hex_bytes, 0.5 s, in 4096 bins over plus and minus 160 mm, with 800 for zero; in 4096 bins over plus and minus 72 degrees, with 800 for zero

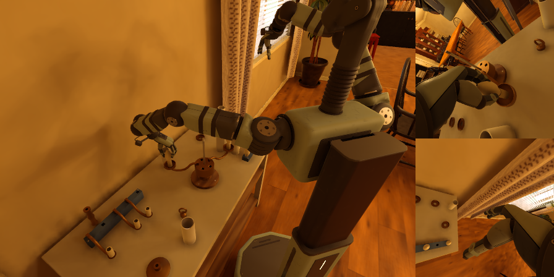R 268 311 1087, 0 100 0, -25 0 97, 81, tips 13 -11 103, 20 89 104, 5 90 105, -9 34 55. L -204 681 786, 2 100 0, -100 2 8, 24, tips 17 -21 104, 20 -59 105, 4 -56 104, -8 -36 47. Base. Camera 1642, -1 60 80, 100 2 0

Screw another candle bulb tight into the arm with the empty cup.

8027FB7FE80080080000080080080080080080080080080080080080080480777B800800800A7E8508D483881276C81E7F379F81D800800800800800800
